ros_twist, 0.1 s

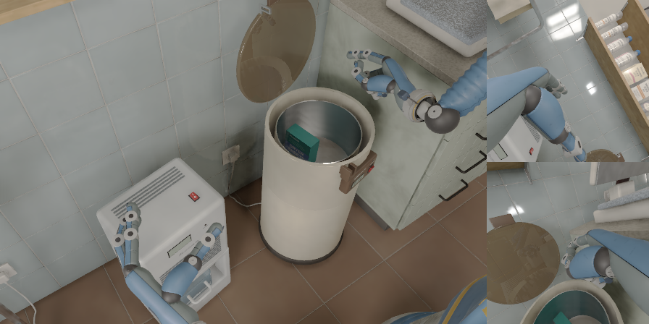R 794 -140 829, 72 41 -56, 61 -75 24, 0, tips 56 124 151, 50 176 193, 9 64 103, -19 60 95. L 611 551 929, 67 -72 15, -73 -69 -4, 154, tips 26 17 196, 37 -167 199, 7 -168 200, -22 -169 194. Camera 123 696 1747, 52 -34 -78, -56 -83 -1

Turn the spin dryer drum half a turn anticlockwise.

right_twist: {linear: {x: 0.003, y: 0.034, z: -0.151}, angular: {x: -0.40, y: 0.58, z: -0.15}}
right_gripper: {position: 0.000}
right_thumb: {thumb_x: 0.000, thumb_y: 0.000, thumb_z: 0.000}
right_index: {index_x: 0.000, index_y: 0.000, index_z: 0.000}
right_middle: {middle_x: 0.000, middle_y: 0.000, middle_z: 0.000}
right_ring: {ring_x: 0.000, ring_y: 0.000, ring_z: 0.000}
left_twist: {linear: {x: 0.000, y: 0.000, z: 0.000}, angular: {x: 0.00, y: 0.00, z: 0.00}}
left_gripper: {position: 0.154}
left_thumb: {thumb_x: 0.000, thumb_y: 0.000, thumb_z: 0.000}
left_index: {index_x: 0.000, index_y: 0.000, index_z: 0.000}
left_middle: {middle_x: 0.000, middle_y: 0.000, middle_z: 0.000}
left_ring: {ring_x: 0.000, ring_y: 0.000, ring_z: 0.000}
